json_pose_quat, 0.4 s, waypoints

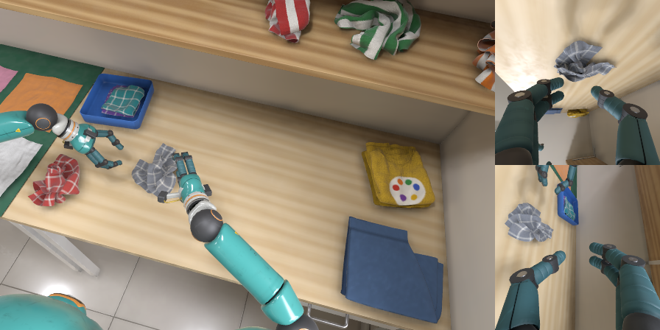R 553 -148 1043, 74 58 -35, 40 5 92, 35, tips 0 -27 146, 12 26 147, -12 26 147. L 607 92 924, 20 -58 -79, 97 23 8, 41, tips 0 29 146, 12 -28 147, -12 -28 147. Base. Camera 111 -402 1842, 53 9 -84, 25 -97 6
{"right": {"position": [0.553, -0.148, 1.043], "rotation": [0.195, 0.433, 0.699, 0.534], "gripper": 0.035, "thumb": [0.000, -0.027, 0.146], "index": [0.012, 0.026, 0.147], "middle": [-0.012, 0.026, 0.147]}, "left": {"position": [0.607, 0.092, 0.924], "rotation": [0.276, 0.599, 0.733, -0.167], "gripper": 0.041, "thumb": [0.000, 0.029, 0.146], "index": [0.012, -0.028, 0.147], "middle": [-0.012, -0.028, 0.147]}, "base": [0.000, 0.000, 0.000]}

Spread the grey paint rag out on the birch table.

{"right": {"position": [0.541, -0.153, 1.008], "rotation": [0.078, 0.505, 0.622, 0.594], "gripper": 0.040, "thumb": [0.000, -0.029, 0.146], "index": [0.012, 0.029, 0.146], "middle": [-0.012, 0.029, 0.146]}, "left": {"position": [0.622, 0.079, 0.898], "rotation": [0.178, 0.645, 0.735, -0.111], "gripper": 0.040, "thumb": [0.000, 0.030, 0.146]}}
